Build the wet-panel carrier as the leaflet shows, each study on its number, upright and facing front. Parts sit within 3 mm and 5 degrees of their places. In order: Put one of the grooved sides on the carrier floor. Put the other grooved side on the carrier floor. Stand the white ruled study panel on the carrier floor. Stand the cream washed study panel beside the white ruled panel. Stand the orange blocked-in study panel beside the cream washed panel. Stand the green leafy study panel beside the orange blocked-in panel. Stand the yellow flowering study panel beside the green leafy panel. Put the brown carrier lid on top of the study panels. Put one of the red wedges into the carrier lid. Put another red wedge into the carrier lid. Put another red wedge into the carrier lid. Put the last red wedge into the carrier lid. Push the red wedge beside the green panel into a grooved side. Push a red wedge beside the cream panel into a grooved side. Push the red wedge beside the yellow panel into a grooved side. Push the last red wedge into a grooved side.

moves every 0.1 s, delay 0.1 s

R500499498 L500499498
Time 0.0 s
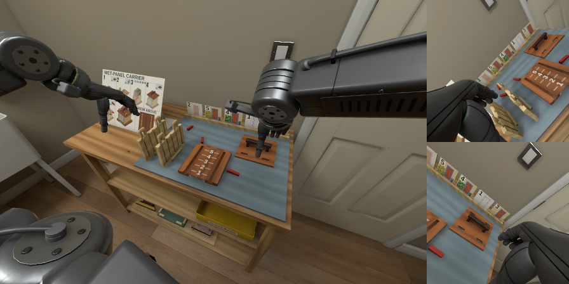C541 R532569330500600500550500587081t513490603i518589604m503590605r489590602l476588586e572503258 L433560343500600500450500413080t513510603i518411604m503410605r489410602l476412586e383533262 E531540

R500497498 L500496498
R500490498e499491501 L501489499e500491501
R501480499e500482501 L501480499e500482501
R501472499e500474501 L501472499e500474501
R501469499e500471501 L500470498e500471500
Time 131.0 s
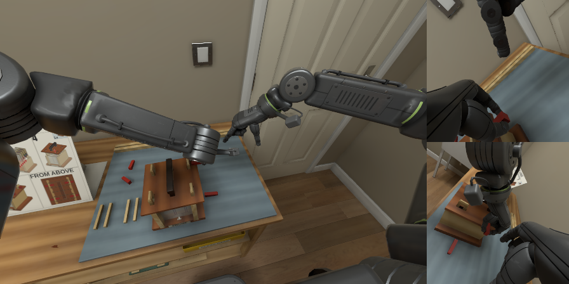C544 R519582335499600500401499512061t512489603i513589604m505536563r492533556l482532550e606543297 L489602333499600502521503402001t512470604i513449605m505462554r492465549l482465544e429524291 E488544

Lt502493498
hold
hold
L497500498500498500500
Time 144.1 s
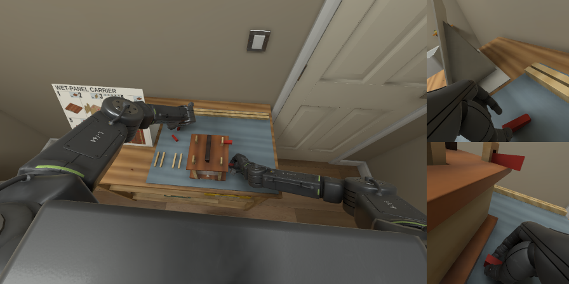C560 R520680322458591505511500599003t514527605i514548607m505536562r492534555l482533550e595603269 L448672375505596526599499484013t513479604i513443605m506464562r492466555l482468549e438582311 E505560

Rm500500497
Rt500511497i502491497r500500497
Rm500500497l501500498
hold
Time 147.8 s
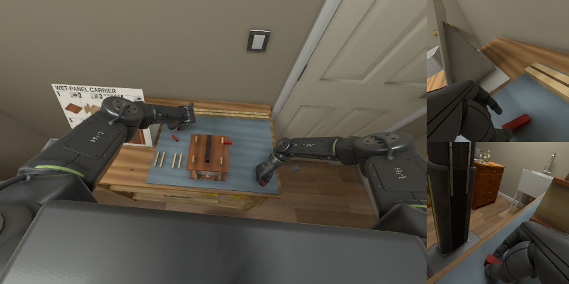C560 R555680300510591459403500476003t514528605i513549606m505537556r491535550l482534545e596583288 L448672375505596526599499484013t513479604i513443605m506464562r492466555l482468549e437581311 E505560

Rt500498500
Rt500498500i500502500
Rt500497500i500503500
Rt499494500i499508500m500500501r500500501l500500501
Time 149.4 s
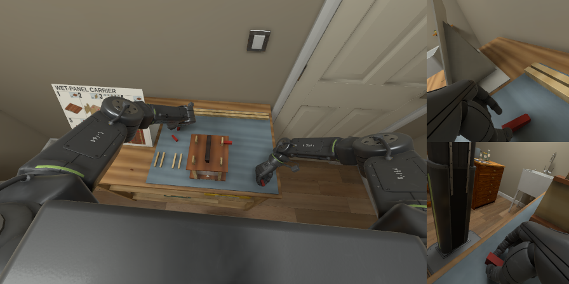C560 R555681300510591459403500476004t513528603i513553604m505537557r492534551l482533546e596583288 L448672375505596526599499484013t513479604i513443605m506464562r492466555l482468549e437581311 E505560

R500474499500504500500
R500476499500505500500t500495501
Rm500500502r500500502
Rm500500502r500500502l500501501
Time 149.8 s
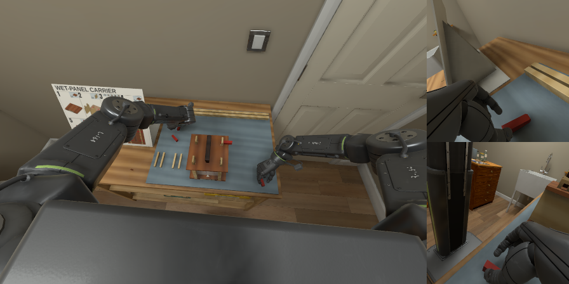C560 R555674300509591459402500480012t513522604i512557605m505536559r492534554l482532549e599578288 L448672375505596526599499484013t513479604i513443605m506464562r492466555l482468549e437581311 E505560

hold
R499499499m500500502
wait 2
R500490499500502500500
R500477499500505500500
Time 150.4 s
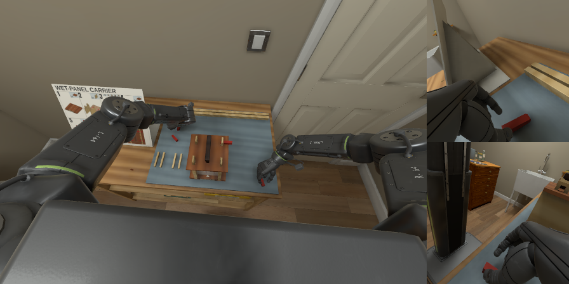C560 R555673300508591459402500481012t513521604i512557605m506536562r492534555l482533550e601577287 L448672375505596526599499484013t513479604i513443605m506464562r492466555l482468549e437581311 E505560

R501471499500514500500
R501474499500524500500
R502483498499532501500
R502490498499536501500
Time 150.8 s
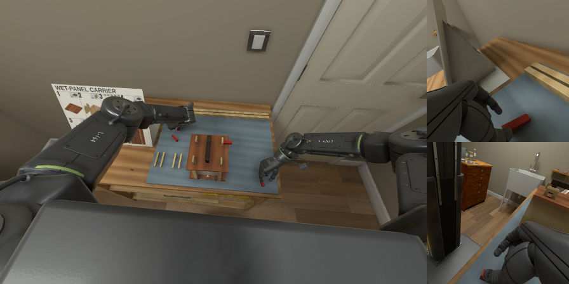C560 R556666300501591458400500497012t513521604i512557605m506536562r492534555l482533550e609570282 L448672375505596526599499484013t513479604i513443605m506464562r492466555l482468549e437581311 E505560

R502495498499538501500
R501497498499538501500
R501498498499538501500
R501498498499538501500
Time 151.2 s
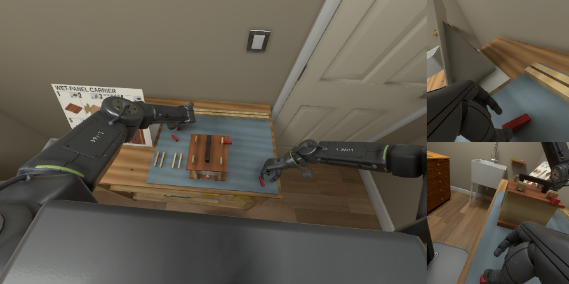C560 R555664300483590460407499538012t513521604i512557605m506536562r492534555l482533550e616569272 L448672375505596526599499484013t513479604i513443605m506464562r492466555l482468549e437581311 E505560

R502498497499538501500
R502498496499539501500
R501498496499538501500
R500498497499538501500
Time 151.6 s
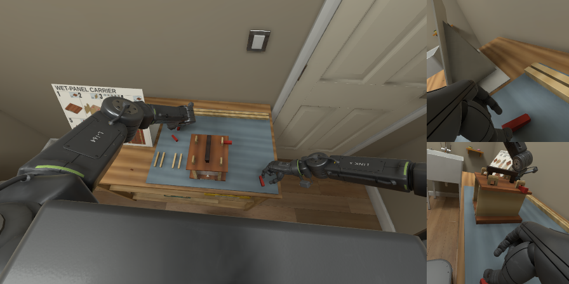C560 R555664299467589470431499573012t513522604i512557605m506536562r492534555l482533550e621569262 L448672375505596526599499484013t513479604i513443605m506464562r492466555l482468549e437581311 E505560

R500499497499538501500
R500499496499538501500
R501498496500538500500
R501498495500538500500
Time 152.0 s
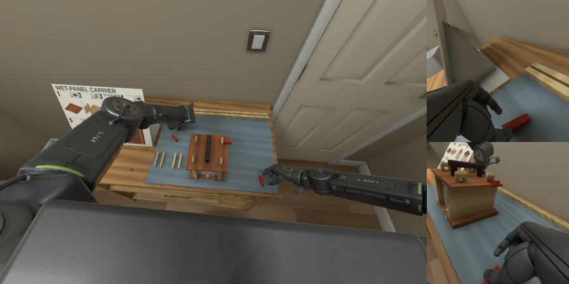C560 R555663299456589485467500594012t513522604i512557605m506536562r492534555l482533550e624573250 L448672375505596526599499484013t513479604i513443605m506464562r492466555l482468549e437582311 E505560

R501498496501538500500
R499498496501539501500e497515486
R499498497502539501500e495517493
R498498497502539501500
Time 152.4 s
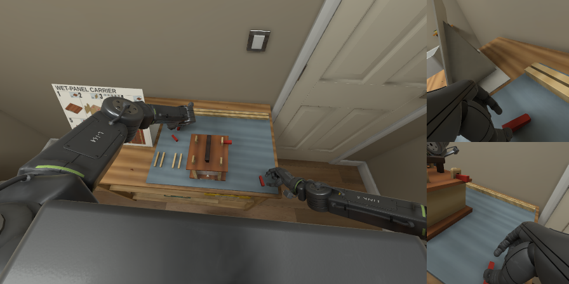C560 R556663299454589504509500600012t513522604i512557605m506536562r492534555l482533550e623577244 L448672375505596526599499484013t513479604i513443605m506464562r492466555l482468549e437582312 E505560

R498498497502538501500
R498498496501538501500
R497498496501538501500
R496499496501538501500
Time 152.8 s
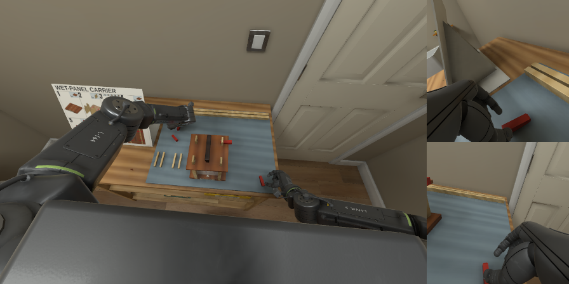C560 R556662299458588524549499587012t513522604i512557605m506536562r492534555l482533550e620585243 L448672375505596526599499484013t513479604i513443605m506464562r492466555l482468549e437581311 E505560

R496499496501535500500
R496499497501530500500e477535490
R494499498501525501500e470542464
R494499499501524501500e452553432
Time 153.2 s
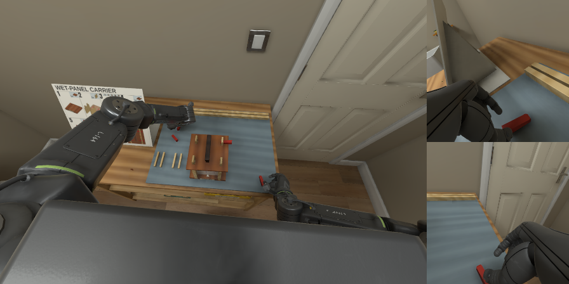C560 R555662298468587538576499565012t513522604i512557605m506536562r492534555l482533550e615593243 L448672375505596526599499484013t513479604i513443605m506464562r492466555l482468549e437581311 E505560

R497499498501528501500e424562408
R503503496500533499500e400559408
R507514494499535499500e394547429
R506525493499532498500e404533457
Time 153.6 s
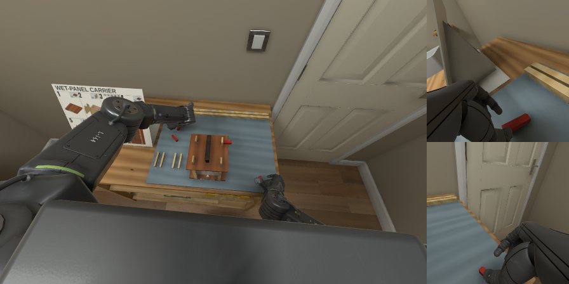C560 R553661300478586546591501541012t513522604i512557605m506536562r492534555l482533550e596611219 L447672375505596526599499484013t513479604i513443605m506464562r492466555l482468549e437581311 E505560

R502531495500522499500e428520477
R499529498e451512489
R499520500
hold
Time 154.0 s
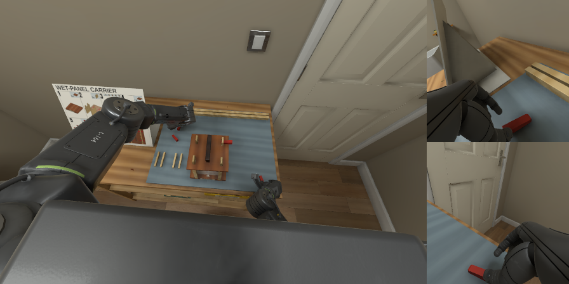C560 R556671298493587550599500513012t513522604i512557605m506536562r492534555l482533550e569620207 L448672375505596526599499484013t513479604i513443605m506464562r492466555l482468549e438582311 E505560

hold
R499500499500500500500
hold
hold
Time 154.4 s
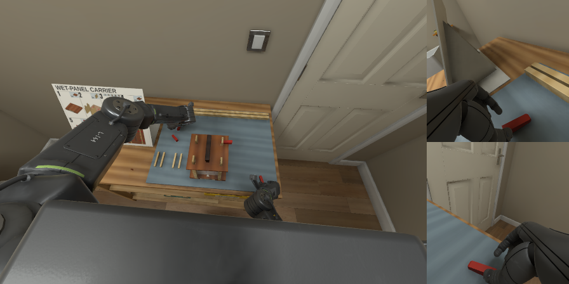C560 R555672298493587550599500513012t513522604i512557605m506536562r492534555l482533550e568620207 L448672375505596526599499484013t513479604i513443605m506464562r492466555l482468549e438582312 E505560

R500506500e493501500
R500514501e487502499
R501521501500499500500e485503500
R500524500e489503503
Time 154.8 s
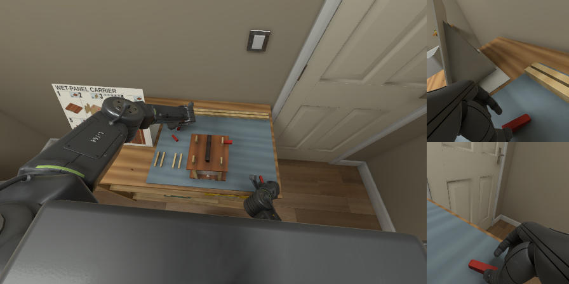C560 R555675299493587550599500513012t513522604i512557605m506536562r492534555l482533550e565621207 L448672375505596526599499484013t513479604i513443605m506464562r492466555l482468549e438582312 E505560

R500519499
R500511499
hold
Rt499501500
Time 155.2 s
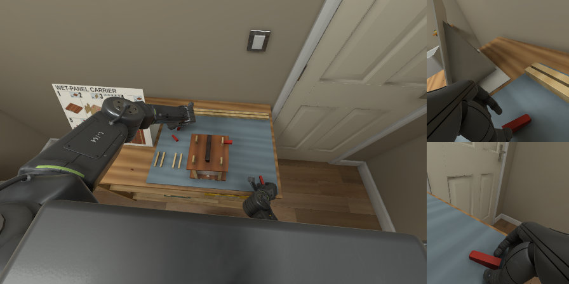C560 R556681299493587550599500514012t513522604i512557605m506536562r492534555l482533550e564621207 L448672375505596526599499484013t513479604i513443605m506464562r492466555l482468549e438582312 E505560

Rt499505500i500496500
hold
hold
Rt499505500i500496500
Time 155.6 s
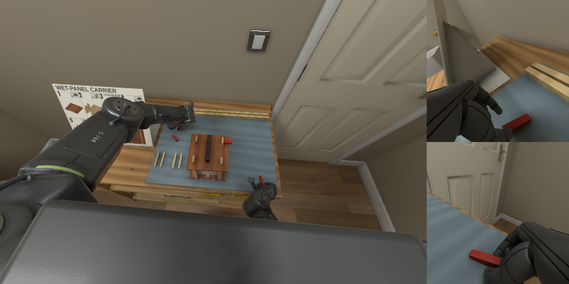C560 R555681299493587550599500514008t513524605i513554605m506536562r492534555l482533550e564621207 L448672375505596526599499484013t513479604i513443605m506464562r492466555l482468549e438582312 E505560

Rt499505500i500496500
Rt499505500
Rt499506499i501496500
Rt499506499i501496500
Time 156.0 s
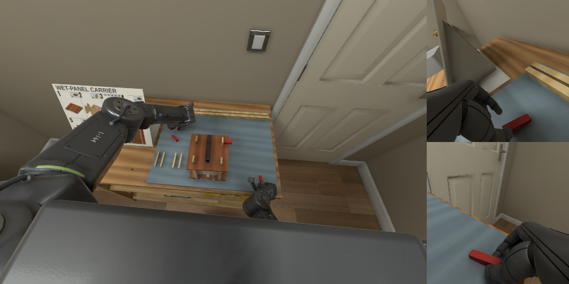C560 R555681299493587550599500514003t514528605i513551605m506536562r492534555l482533550e564621207 L448672375505596526599499484013t513479604i513443605m506464562r492466555l482468549e438582312 E505560

Rt499504499i500498500
Rt499508498i501494498m500500499r500500498l500500499
Rt499509497i501493497m500500497l501500498
Rt499510497i501492497r500500497
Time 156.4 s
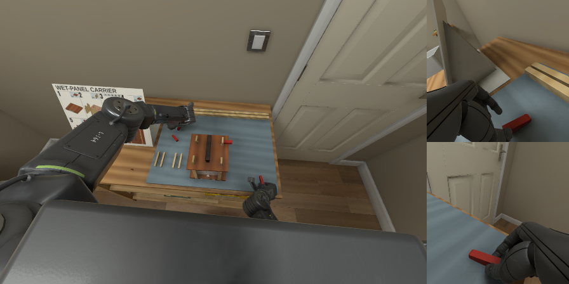C560 R555681299493587550599500514001t514529605i513550605m506536561r492534554l482533549e564621207 L448672375505596526599499484013t513479604i513443605m506464562r492466555l482468549e438582312 E505560

Rm500500497l501500498
Rm500500497r500500498l500500498
hold
Rm500500497r500500498l500500498
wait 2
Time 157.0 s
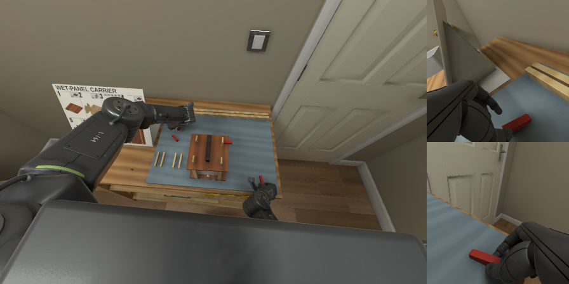C560 R555681299493587550599500514001t514529605i513550605m506536556r492533551l482533546e564621207 L448672375505596526599499484013t513479604i513443605m506464562r492466555l482468549e438582312 E505560

R500491499m500501498r500501498l500501499
R499480500500498500500
R494466502500493500500t500508498i501493498l500501499e499496489
R489457504500486500500t501506499i501495499m500500501r499501500e504494487
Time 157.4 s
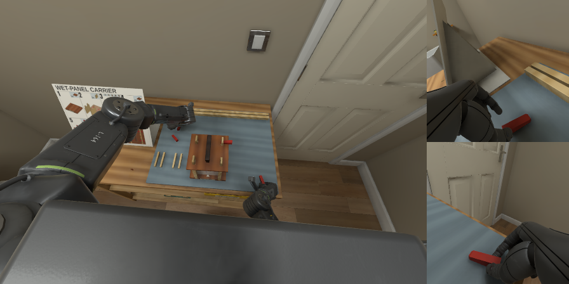C560 R555677299492587549599500515001t513530605i513550605m506537554r492534549l482534545e564621207 L448672375505596526599499484013t513479604i513443605m506464562r492466555l482468549e438582311 E505560

R482457507500476500500
R478460510501469499500t501507498i501493498l500500501
R474465511501464500500i501492497
R473467512501462500500t501508497i501491497
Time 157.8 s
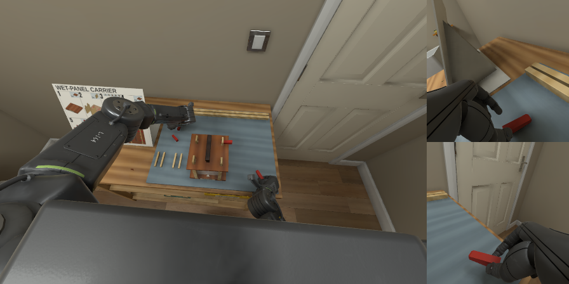C560 R548663302478587545590500544001t513530605i513550606m506537555r491535549l482534545e571618204 L448672375505596526599499484013t513479604i513443605m506464562r492466555l482468549e438582312 E505560

R472468512500462500500l501500499e548492522
R471468513500462500500t501509497m500500499r500501499e549491530
R471468513500461500500e549490537
R471469513500461501500l500500499e547488542
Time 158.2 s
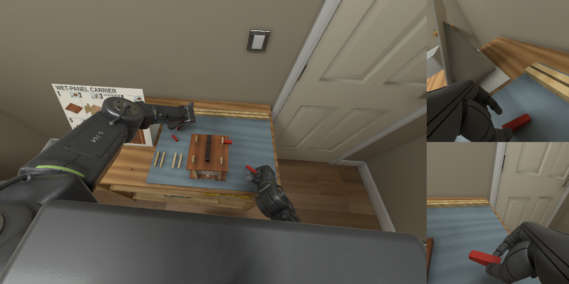C560 R538653305462587532564500577001t513530605i513550605m506537555r491536549l482534544e585616212 L448672375505596526599499484013t513479604i513443605m506464562r492466555l482468549e438582312 E505560

R471469513500461501500e544487547
R470470512500462501500e539485552
R468477512500463501500e530487553
R467487512500465501500
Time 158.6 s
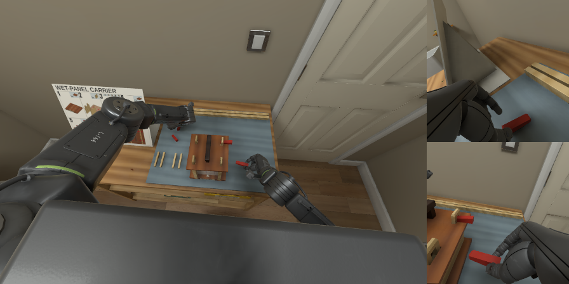C560 R528644309452587514527500596001t513530605i513550605m506537554r491536549l482534544e597612227 L448672375505596526599499484013t513479604i513443605m506464562r492466555l482468549e438582311 E505560

R471502509500474501500
R478513506
R487514502500493500500
hold
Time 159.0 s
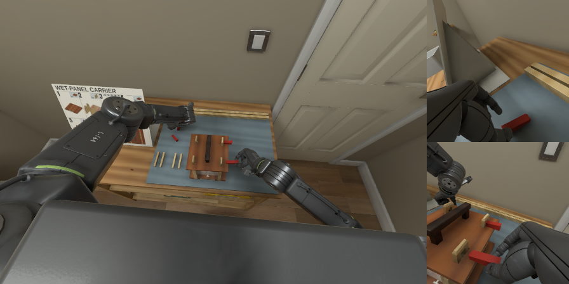C560 R521645310450587503505500600001t513530605i513550605m506537554r491536549l482534544e599611235 L448672375505596526599499484013t513479604i513443605m506464562r492466555l482468549e437581311 E505560

Rt502506498i501494498
Rt502505499i501495499m500500501r500499501l500500501
Rm500500502l501500502
Rr500499502
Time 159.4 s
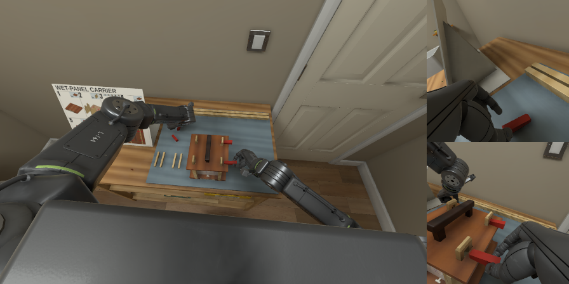C560 R520647311450587502504500600002t515529605i513550606m506537555r491535549l482534544e598612236 L448672375505596526599499484013t513479604i513443605m506464562r492466555l482468549e437582311 E505560

R498500500500501501500i501494498
R496500500501502501500
R494500500502502502500
R493500499
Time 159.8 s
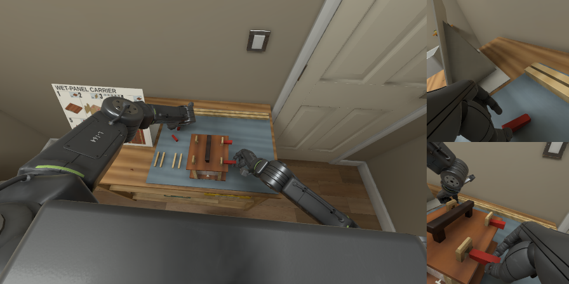C560 R519647311449586503505499600002t515529605i513550605m506537556r491535551l482534546e597613236 L448672375505596526599499484013t513479604i513443605m506464562r492466555l482468549e438581311 E505560

R492500499
R492500499
R491501500
R491501500
